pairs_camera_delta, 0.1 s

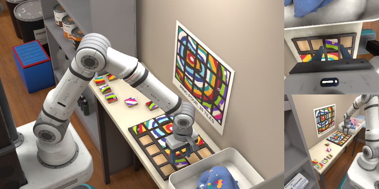R 143 234 1535, 0 74 67, -88 33 -35, 56. Camera 2057, 0 -74 -68

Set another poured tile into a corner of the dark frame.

position x=-16 y=-29 z=+11 rotation rx=+0.0 ry=-0.1 rz=+0.0
